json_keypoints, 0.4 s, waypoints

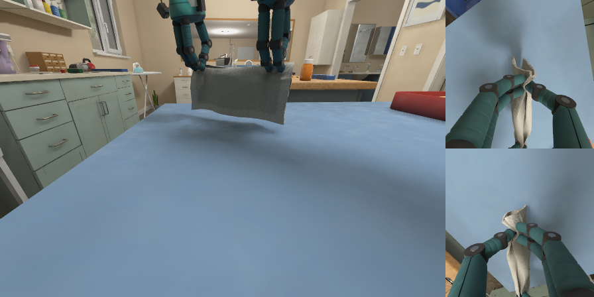R 567 -102 139, 18 -12 -98, -81 54 -22, 1, tips 0 -17 145, 12 1 146, -12 2 145. L 669 61 139, 18 -11 -98, 82 -53 21, 0, tips 0 16 144, 12 1 145, -12 1 144. Base. Head 0 24. Camera 186 0 129, 91 0 -41, 0 -100 0
{"right": {"points": [544.7, -87.4, 256.2, 575.2, -107.6, 141.5, 558.2, -96.4, 136.9], "thumb": [0.0, -16.7, 144.7], "index": [11.5, 1.1, 146.1], "middle": [-11.5, 1.6, 145.4]}, "left": {"points": [647.5, 74.6, 256.1, 676.8, 55.9, 140.8, 660.4, 66.5, 136.7], "thumb": [0.0, 16.5, 144.1], "index": [11.5, 1.2, 145.1], "middle": [-11.5, 0.9, 144.4]}, "base": [0.0, 0.0, 0.000], "head": [0.000, 0.419]}

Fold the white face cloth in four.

{"right": {"points": [534.2, -89.2, 256.3, 563.7, -114.3, 142.3, 548.6, -102.1, 137.5], "thumb": [0.0, 2.8, 135.9], "index": [11.5, -14.2, 137.7], "middle": [-11.5, -12.6, 137.7]}, "left": {"points": [651.9, 62.8, 255.6, 681.2, 39.3, 141.2, 665.9, 51.4, 136.6], "thumb": [0.0, -0.6, 136.0], "index": [11.5, 14.2, 138.0], "middle": [-11.5, 12.3, 138.2]}, "base": [0.1, 0.1, 0.000], "head": [-0.001, 0.418]}
